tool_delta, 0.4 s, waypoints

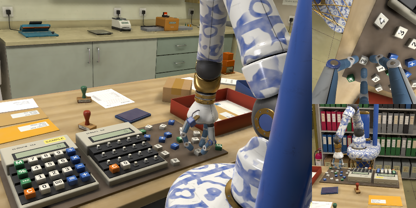R 157 452 829, 0 100 0, -51 0 86, 31, tips 0 -23 147, 21 12 146, -20 12 146. Base. Camera 487, 2 36 93, 100 -6 0

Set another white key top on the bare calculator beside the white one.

R499500510500500500490t500507500i496498500m503498500 B501500500
